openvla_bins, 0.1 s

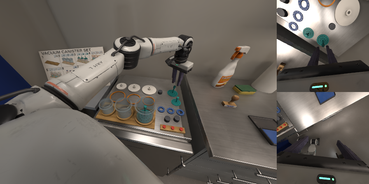R 442 190 138, 0 74 67, 69 49 -54, 128. L 258 -65 629, 17 65 74, -59 -54 61, 29. Base. Head 40 42. Camera 479, 0 -74 -67

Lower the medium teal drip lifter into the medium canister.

128 128 128 128 128 128 255 128 128 128 128 128 128 59 128 128 128 128 128
